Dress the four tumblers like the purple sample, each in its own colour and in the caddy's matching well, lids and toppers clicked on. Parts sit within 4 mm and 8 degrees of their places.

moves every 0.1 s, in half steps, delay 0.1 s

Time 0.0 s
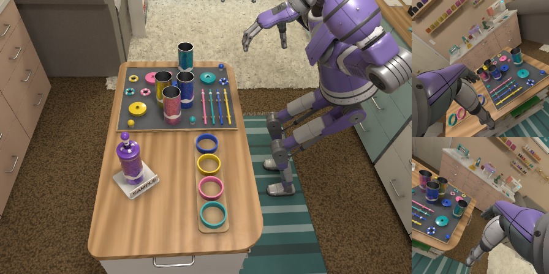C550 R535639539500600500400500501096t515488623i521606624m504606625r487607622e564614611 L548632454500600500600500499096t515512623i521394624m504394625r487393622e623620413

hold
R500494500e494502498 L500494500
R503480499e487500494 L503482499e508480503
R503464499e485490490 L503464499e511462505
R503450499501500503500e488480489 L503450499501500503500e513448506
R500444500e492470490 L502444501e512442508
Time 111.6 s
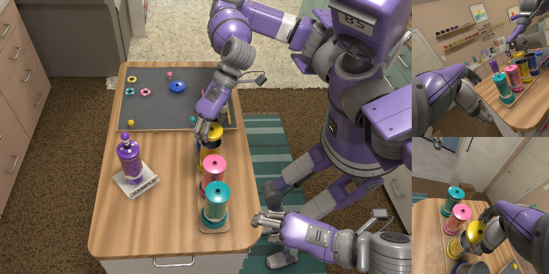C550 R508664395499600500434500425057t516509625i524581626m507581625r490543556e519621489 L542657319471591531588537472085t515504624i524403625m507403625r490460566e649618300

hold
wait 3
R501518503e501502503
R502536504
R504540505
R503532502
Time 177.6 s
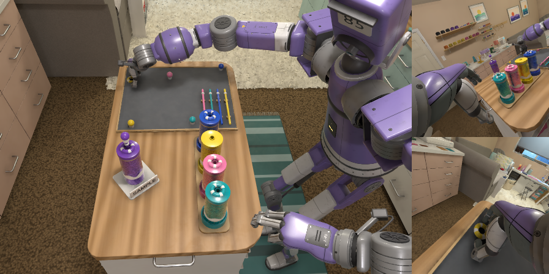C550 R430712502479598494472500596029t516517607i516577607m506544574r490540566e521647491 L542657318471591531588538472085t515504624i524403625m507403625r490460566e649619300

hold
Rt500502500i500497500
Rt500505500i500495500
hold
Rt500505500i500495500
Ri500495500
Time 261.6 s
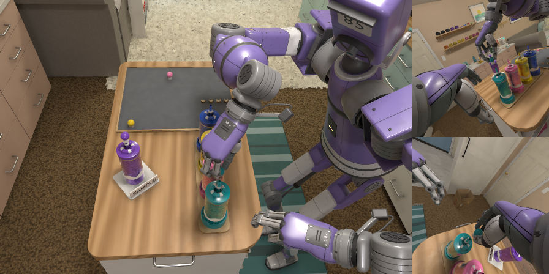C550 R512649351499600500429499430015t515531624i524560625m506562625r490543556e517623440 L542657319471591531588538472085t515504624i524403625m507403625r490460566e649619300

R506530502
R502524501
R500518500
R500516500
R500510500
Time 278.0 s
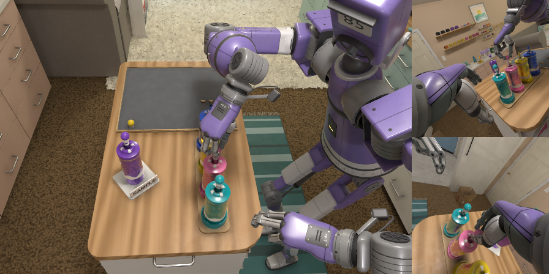C550 R511657373500600500433500426013t515531624i524558625m505561625r490543556e514634461 L542657319471591531588538472085t515504624i524403625m507403625r490460566e650619300

hold
hold
hold
R500502500t500510497i499496499m500494498
Rt500501500i500499500m500499500
R500502500t500499500i500501500m500501500
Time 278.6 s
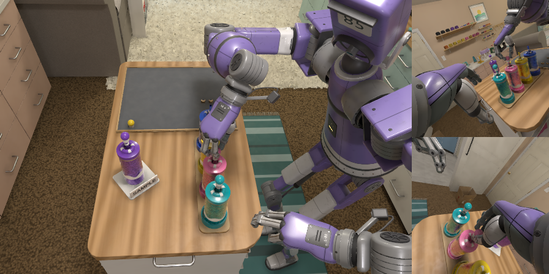C550 R511658373500600500433500426015t515530625i524559625m505561625r490543556e514635461 L542657319471591531588538472085t515504624i524403625m507403625r490460566e649619300

Rt500499500i500502500m500502500
Rt500499500i500503500m500502500
Rt500498500i500503500m500503500
Rt500492500i500511500m500509500r500498504
R500496500t500488499i500514500m500514499r500499505
R500472500t500491500m501510500r500499505
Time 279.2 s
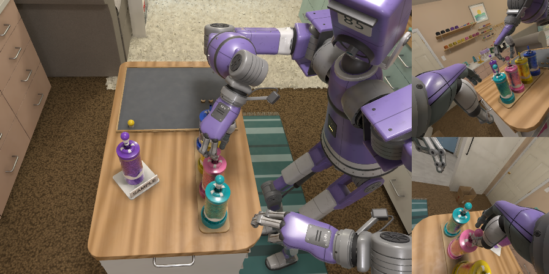C550 R511657373500600500433500426039t515520624i524573625m505574625r490542560e514635461 L542657319471591531588537472085t515504624i524403625m507403625r490460566e649619300

R495450504i499505500m501504500r500499505
R472458524500504500500t500499500r500499505
R446486548500510500500r500499504
R428512567500512500500e504508563
R425530572500512500500
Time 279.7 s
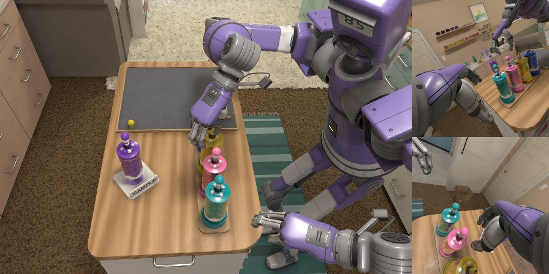C550 R499653384500600500428500431043t515518624i523575625m506576625r490540566e514632469 L542657319471591531588538472085t515504624i524403625m507403625r490460566e649619300

R422542573500512500500
R424544570500512500500
R426548571502514501500
R426550571502514501500
R427552569500512500500
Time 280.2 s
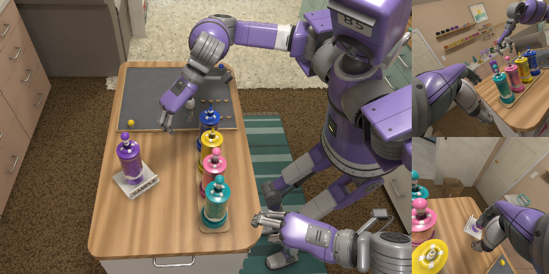C550 R481664400500600500421500439043t515518624i523575625m506576625r490540566e517640485 L542657319471591531588538472085t515504624i524403625m507403625r490460566e650619300

R426552571500512500500e518520546
R430552568500512500500e518516538
R429554570500512500500e516518533
R429554570499512502500
R429556570501512503500
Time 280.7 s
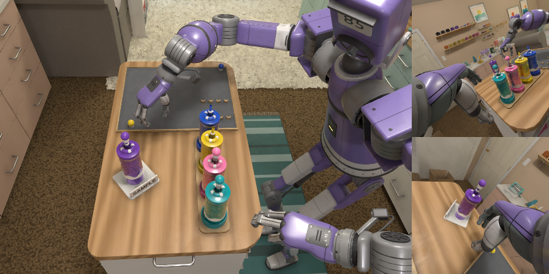C550 R462678419500600500415500448043t515518624i523575625m506576625r490540566e522645494 L542657319471591531588537472085t515504624i524403625m507403625r490460566e649619300

R427554569501512503500
R430556568500512500500
R435554565500512500500
R441550559500512500500
R457538543502508501500
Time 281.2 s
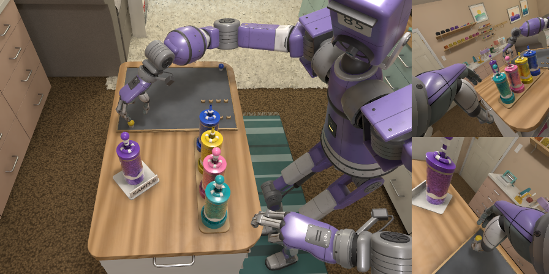C550 R444692436501600500410500457043t515518624i523575625m506576625r490540566e523650495 L542657319471591531588538472085t515504624i524403625m507403625r490460566e650619300

R471524529501506503500
R486512514
hold
R500500500500500500500
hold
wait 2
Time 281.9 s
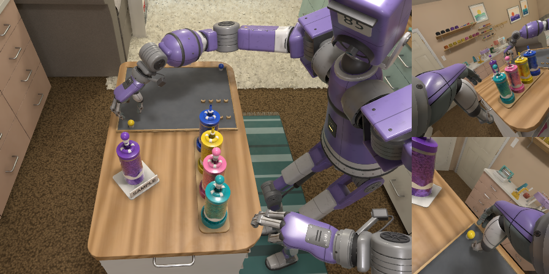C550 R440695440500600500409500459043t515518624i523575625m506576625r490540566e523651494 L542657319471591531588538472085t515504624i524403625m507403625r490460566e649619300

hold
R498518492t500505500i500495500m500495500
R496538485
R496546488t500505500i500495500m500495500e499512487
R498538496t500504500i500495500m500495500
R500522500t500504500i500495500m500495500
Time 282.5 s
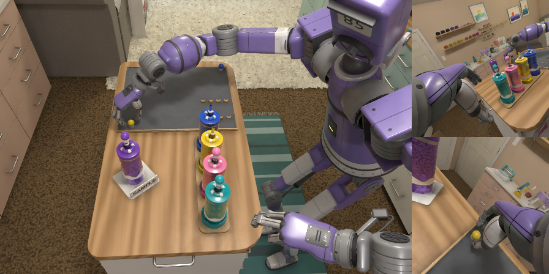C550 R440703438500600500409500459031t515524624i523569625m506570625r490540566e523654492 L542657318471591531588538472085t515504624i524403625m507403625r490460566e649619300

R502510501t500504500i500495500m500495500
Rt500504500i500495500m500495500
Rt500504500i500495500m500495500
Rt500505500i500495500m500495500
Rt499500500i500495500m500495500
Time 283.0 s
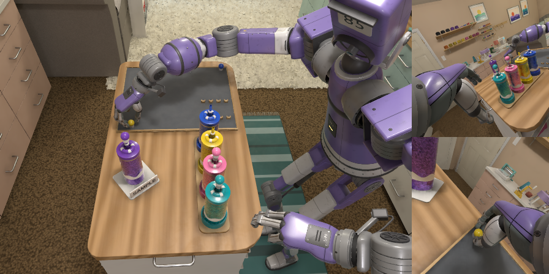C550 R440704438500600500409500459019t515528625i524561626m506562626r490540566e523654492 L542657319471591531588538472085t515504624i524403625m507403625r490460566e649619300

Rt500502499i500499499m500499499
R500500500t501508498i500498499m500498499r500500499
Rt501513497i499497499m500497498r500500497
Rt501513497i499495499m500495498
Ri499494498m499494498r500500497
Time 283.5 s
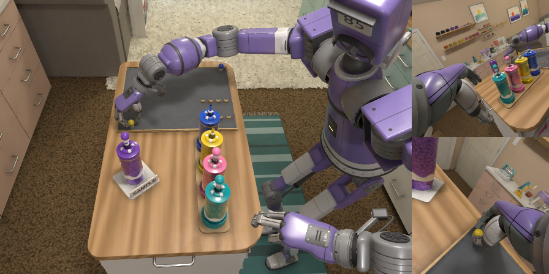C550 R440704438500600500409500459016t515530624i524561626m507562625r490540563e523654492 L542657319471591531588538472085t515504624i524403625m507403625r490460566e649619300

Ri499493498m499493498r500500497
hold
Rt501512497r500500497
hold
Rr500501497
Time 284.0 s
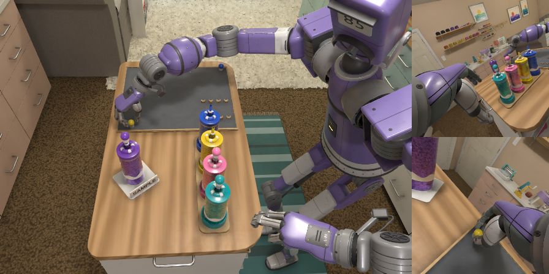C550 R440704438500600500409500459015t515530624i524560625m506561626r490540559e523654492 L542657319471591531588538472085t515504624i524403625m507403625r490460566e649619300

hold
hold
R500498500m500494497r500501499
R500488500
R504472498
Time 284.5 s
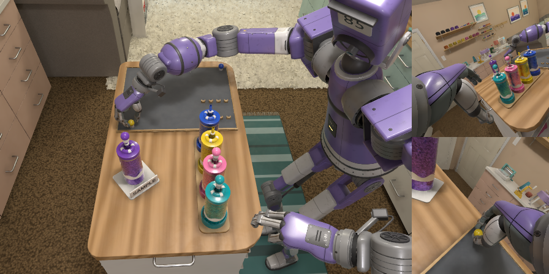C550 R440703438500600500409500459015t515530624i524560625m506561625r490542557e523654492 L542657319471591531588537472085t515504624i524403625m507403625r490460566e649619300

R522448486500496500500r500501499
R543432471500492500500
R561426459500488500500
R573428453500486500500
R577432450501486498500
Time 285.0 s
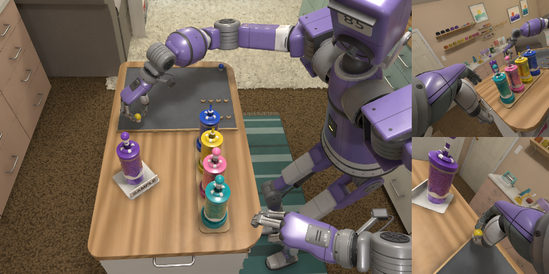C550 R452687430499600500412499452015t515530624i524560625m506561625r490543556e524649497 L542657319471591531588538472085t515504624i524403625m507403625r490460566e649619300

R578434449499486497500e499472509
R581434448499484497500
R582434447500484500500
R582438447500486500500
R583438448501486498500
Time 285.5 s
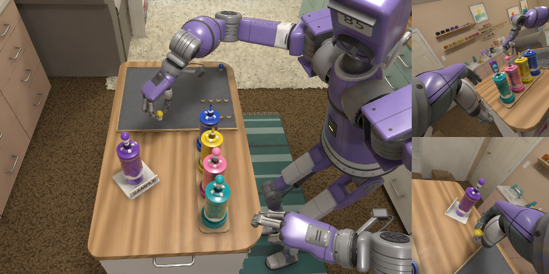C550 R473670417499600500419499441015t515530624i524560625m506561625r490543556e523643497 L542657319471591531588538472085t515504624i524403625m507403625r490460566e649619300

R585438446499484497500
R583438448499484497500
R586442447501484498500e484466470
R585446449500484500500e485462466
R582452449500484500500
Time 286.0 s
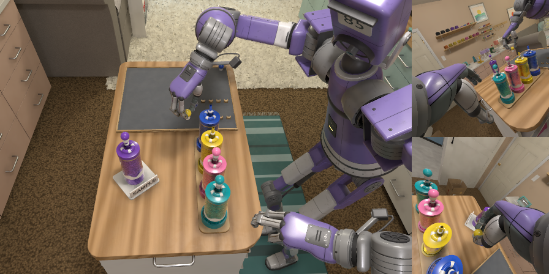C550 R495654403499600500428499431015t515530624i524560625m506561625r490543556e519635490 L542657319471591531588537472085t515504624i524403625m507403625r490460566e649619300

R576460455499486497500
R557476466499490497500
R537490477500494500500
R519498489500496500500
hold
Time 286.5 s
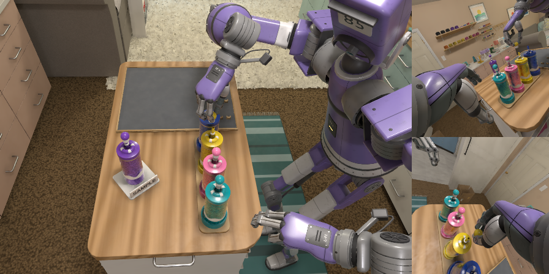C550 R509649395499600500434500425015t515530624i524560625m506561625r490543556e516631483 L542657319471591531588537472085t515504624i524403625m507403625r490460566e649619300

hold
hold
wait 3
R500514500
R503528499
R503530499
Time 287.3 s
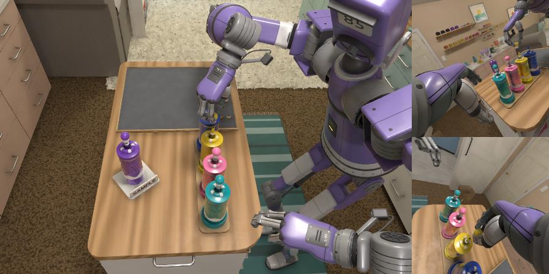C550 R509650395500600500434500425015t515530624i524560625m506561625r490543556e517632483 L542657319471591531588538472085t515504624i524403625m507403625r490460566e649619300

R503524499
R500520500
R500516500
R500510500
hold
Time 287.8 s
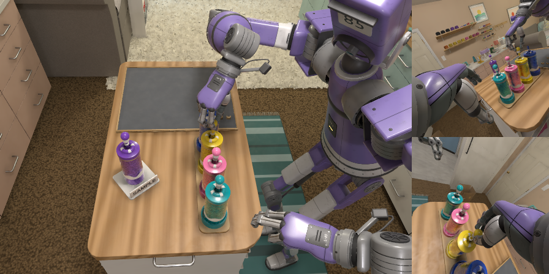C550 R509656395500600500434500425015t515530624i524560625m506561625r490543556e517635484 L542657319471591531588538472085t515504624i524403625m507403625r490460566e649619300

hold
hold
R500506500t501517495i498492497m500492497
R500512500t501519494i498491497m500492496
R500516500t501520494i498490497m500491496
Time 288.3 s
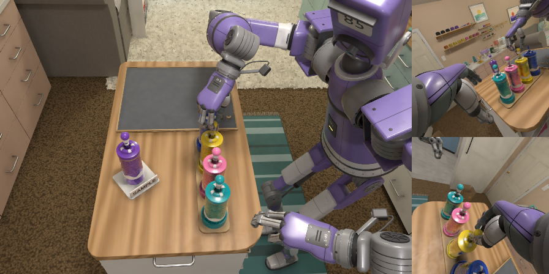C550 R509657395500600500434500425015t515530624i523559625m506561625r490543556e517636484 L542657319471591531588538472085t515504624i524403625m507403625r490460566e649619300

R502518501i499490497m499490496
R502518501
hold
R499510502
R499502502
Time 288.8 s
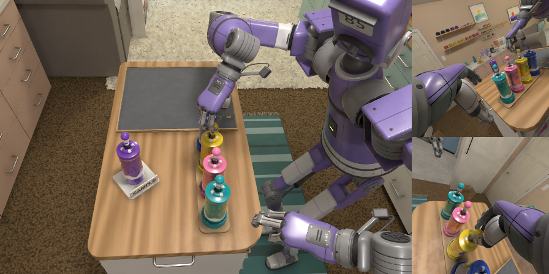C550 R509658395499600500434499425014t515530624i524559625m506560625r490543556e517637485 L542657319471591531588538472085t515504624i524403625m507403625r490460566e649619300

R500494500
R500486500
R500486500
hold
hold
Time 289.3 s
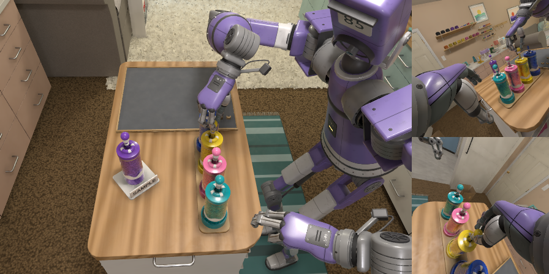C550 R509656396500600500434500425014t515531625i524559626m506560625r490543556e517635484 L542657319471591531588538472085t515504624i524403625m507403625r490460566e649619300

hold
R500502500
R500506500
R500508500
R500508500
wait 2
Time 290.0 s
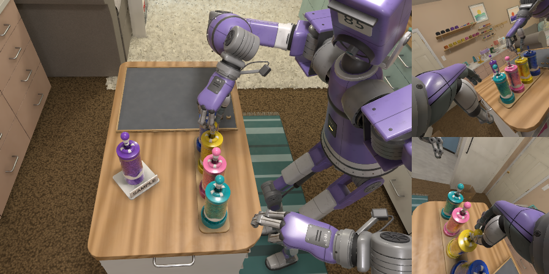C550 R509658395500600500434500425014t515531624i524559626m506560625r490543556e517636484 L542657319471591531588538472085t515504624i524403625m507403625r490460566e649619300

hold
R500502500t501510497i499495498m500495498
R500504500t500499500i500499500m500499500
Ri500501500m500501500
Rt500499500i500502500m500502500
Rt500499500i500503500m500503500
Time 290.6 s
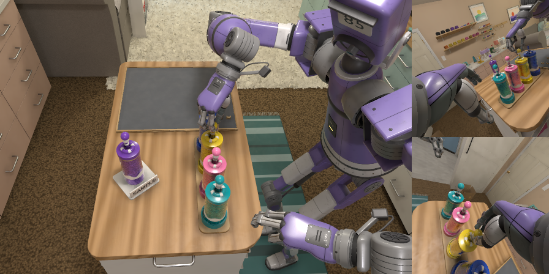C550 R509658395500600500434500425018t515528625i524561626m506562625r490543556e517637484 L542657319471591531588538472085t515504624i524403625m507403625r490460566e649619300

Rt500498500i500503500m500503500
Rt500492500i500510500m500509500r500498504
R500496500t500488500i499514500m500513500r500499505
R500472500t500492500m500510500r500499505
R498448503i500505500r500499506
R486456532500502500500e508472524
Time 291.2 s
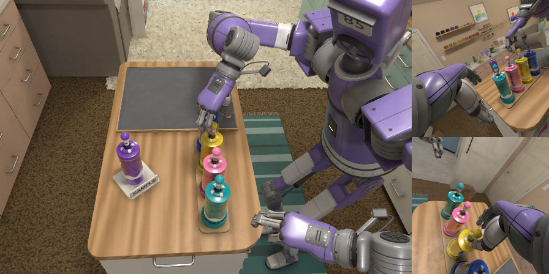C550 R509654396500600500434500425043t515518625i524576626m506575626r490541561e517634483 L542657319471591531588538472085t515504624i524403625m507403625r490460566e649619300

R474478564500504500500r500499504
R467500589500506500500
R466512597500506500500
R469520600500506500500
R472526602500506500500
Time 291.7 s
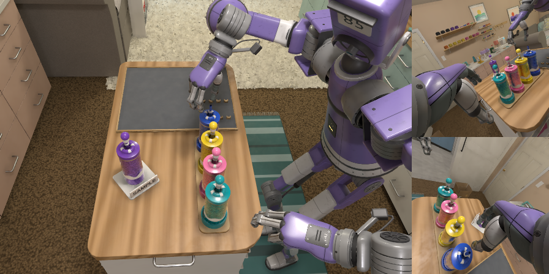C550 R502652415499600500431499427043t515518625i524576626m506576626r490540566e525635503 L542657319471591531588538472085t515504624i524403625m507403625r490460566e650619300

R477528603500506500500
R481530603501506498500
R486534604501506498500
R488536603500506500500
R494536602500506500500
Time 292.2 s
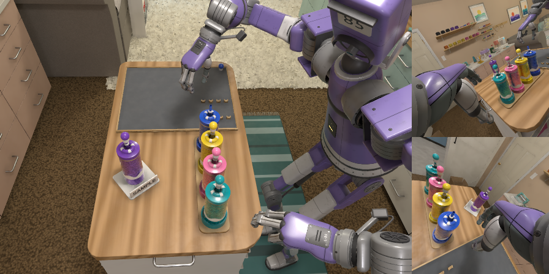C550 R496661445500600500427500432043t515518625i524576626m506576626r490540566e545638525 L542657319471591531588538472085t515504624i524403625m507403625r490460566e650619300

R499536601500506500500
R504538602502508501500
R509538600502508501500
R515538599500506500500
R519540600501506498500e594460525
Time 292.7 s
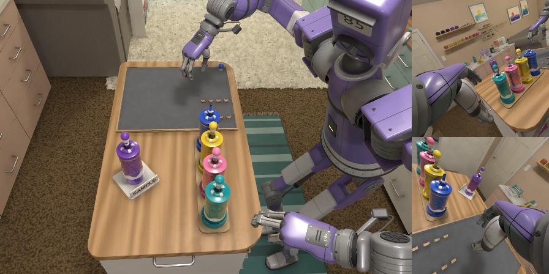C550 R498669468499600500423499436043t515518625i524576626m506576626r490540566e571630537 L542657319471591531588538472085t515504624i524403625m507403625r490460566e650619300

R522540599500506500500e586466515
R527540596500506500500e581470509
R533540594500506500500e577470504
R538540593501506498500e570474499
R541540593501506498500e567480497
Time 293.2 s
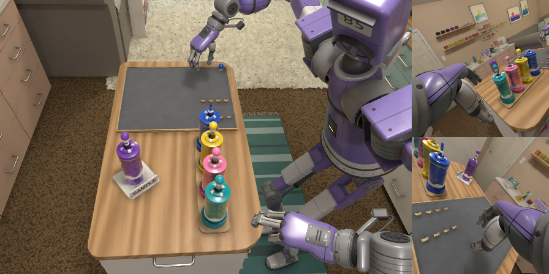C550 R505680494499600500420499440043t515518625i524576626m506576626r490540566e592622539 L542657319471591531588538472085t515504624i524403625m507403625r490460566e650619300

R545540591500506500500e562486494
R547540587500506500500e562494494
R549538584500506500500
R551536578501506498500
R550534570501504498500
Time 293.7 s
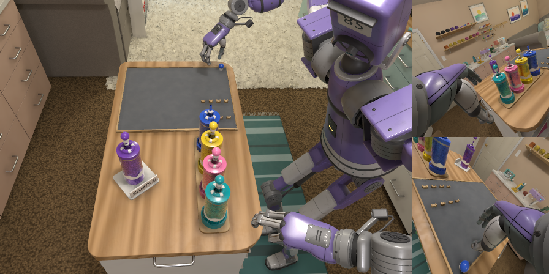C550 R518691519500600500416499445043t515518625i524576626m506576626r490540566e607621538 L542657319471591531588538472085t515504624i524403625m507403625r490460566e650619300

R537526552
R525516534500502500500
R513508516
hold
hold
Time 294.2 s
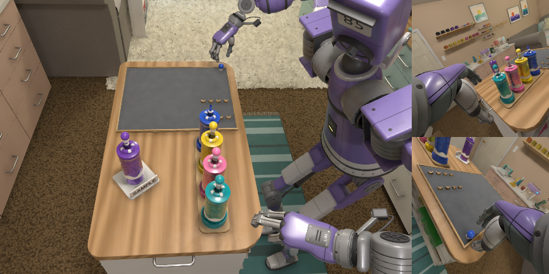C550 R524695527500600499415499447043t515518625i524576626m506576626r490540566e612623537 L542657319471591531588538472085t515504624i524403625m507403625r490460566e649619300

hold
hold
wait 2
R497518491t500506500i500494500m500495500
R497538483
R497544486t500506500i500493500m500494500
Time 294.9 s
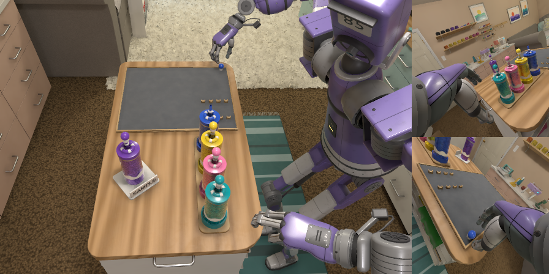C550 R524699526500600500415500447035t515522625i524571626m506572626r490540566e611623537 L542657319471591531588538472085t515504624i524403625m507403625r490460566e649619300

R499538494t500505500i500493500m500494500
R500522500t500505500i500493500m500494500
R500508500t500505500i500493500m500494500
Rt500506500i500493500m500494500
R500500500t500506500i499493500m500494500
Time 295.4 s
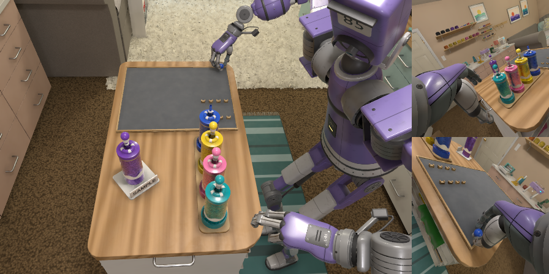C550 R524704525500600500415500447019t515529625i524561626m506563626r490540566e609624538 L542657319471591531588538472085t515504624i524403625m507403625r490460566e649619300

Rt500501499i499498499m500494499
Rt501506498i499496498m500498498
Rt501511497i499495498m500498498r500500498
Rt502514496i499494498m500497498r500500497
Rr500500497
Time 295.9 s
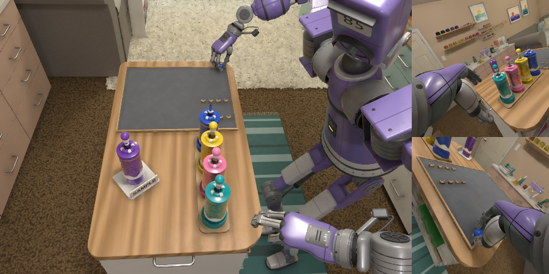C550 R524704525500600500415500447016t514530624i524560626m506561625r490540564e609624538 L542657319471591531588538472085t515504624i524403625m507403625r490460566e649619300

Ri499493498r500500497
Rt501511497m500495498r500500497
Rr500500497
Rt501512497r500500497
Rr500501497
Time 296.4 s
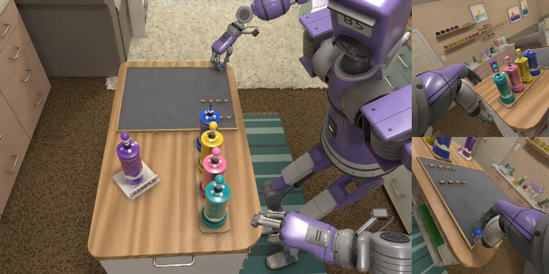C550 R524704525500600500415500447015t514530624i524560626m506561625r490540559e609624538 L542657319471591531588538472085t515504624i524403625m507403625r490460566e649619300

hold
Ri498493498r500501498
hold
hold
R500498500t502513497r500501499
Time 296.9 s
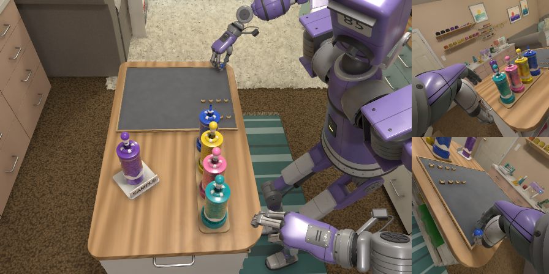C550 R524704525500600500415500447015t514530624i524560626m506561625r490541557e609624538 L542657319471591531588538472085t515504624i524403625m507403625r490460566e649619300

R500488500
R498472496
R485456476500496500500
R473446450500490500500
R465444430500486500500
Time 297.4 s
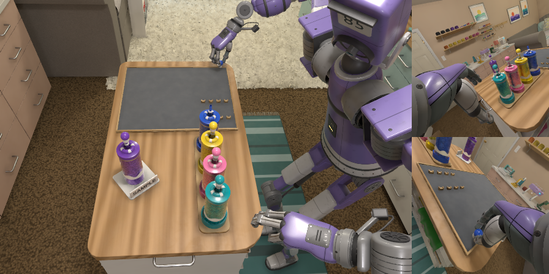C550 R521696520500600500417500444015t514531625i524560626m506561625r490542556e608622538 L542657319471591531588538472085t515504624i524403625m507403625r490460566e650619300

R462446421500484500500
R462448417500484500500
R464448413500482500500
R467450410500482500500
R469452409500482500500
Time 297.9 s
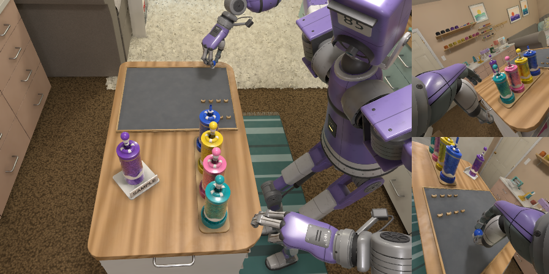C550 R512682498500600500427500432015t514531625i524560626m506561625r490542556e596621539 L542657319471591530588537472085t515504624i524403625m507403625r490460566e649619300

R472452409500482500500e435526504
R473452407499482502500e427534501
R479454406499482502500
R483454404498482499500
R486456406498482499500
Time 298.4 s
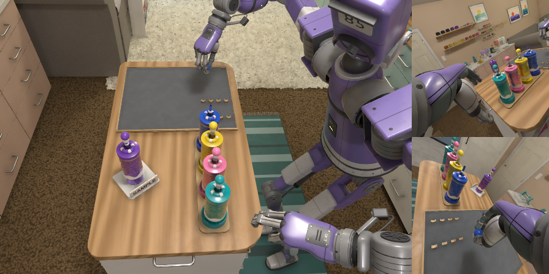C550 R506669473500600500439500421015t514531625i524560626m506561625r490542556e576628539 L542657319471591530588537472085t515504624i524403625m507403625r490460566e649618300

R490454404499482502500
R493456403499482502500
R497456401500482500500
R498458402500482500500
R503460403500482500500
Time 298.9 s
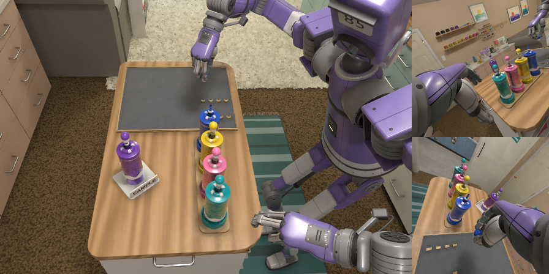C550 R504658447499600500453500412015t514531625i524560626m506561625r490542556e550636528 L542657319471591530589537472085t515504624i524403625m507403625r490460566e649618300

R507462401500482500500
R509464400500482500500
R512472407498482499500e430490429
R513478417497484501500
R511488440499490502500
